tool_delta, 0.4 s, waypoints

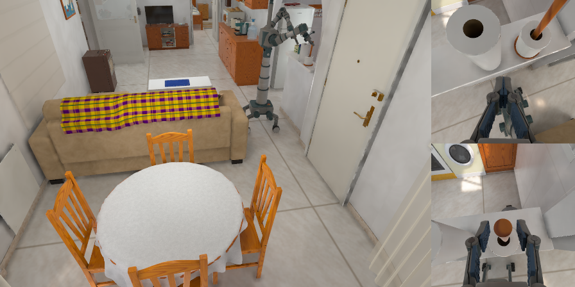R 1241 924 3497, 70 71 6, 9 0 -100, 46. L 1091 950 3641, 54 84 -12, -21 0 -98, 0. Base. Camera 2190, 0 58 82, 100 0 0

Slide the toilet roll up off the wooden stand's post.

R474502469500499499500 L501504506502500498501 B500500500
